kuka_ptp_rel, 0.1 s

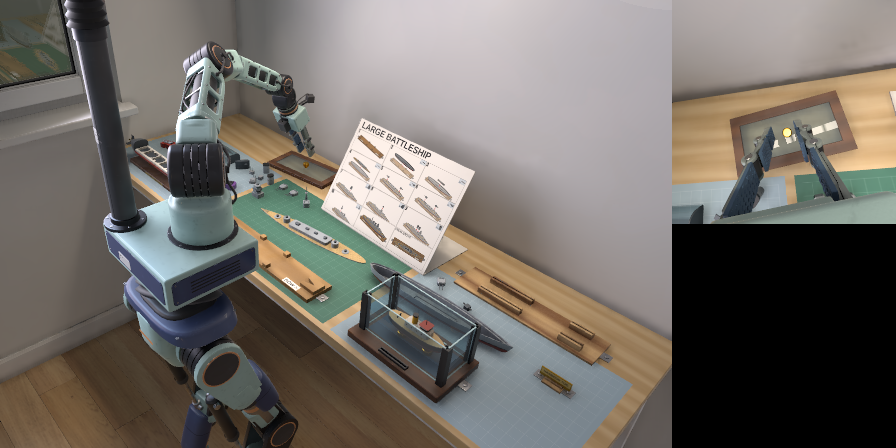R joints -56 70 -40 62 37 36 13, 665 405 86, 44 6 -90, 13 -99 0, 36. Torso joints 408. Base. Camera -480 -919 936, 59 59 -55, 73 -68 4

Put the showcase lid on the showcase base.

PTP_REL {A1 0.16, A2 0.56, A3 0.29, A4 -0.10, A5 0.11, A6 -0.52, A7 -0.01}
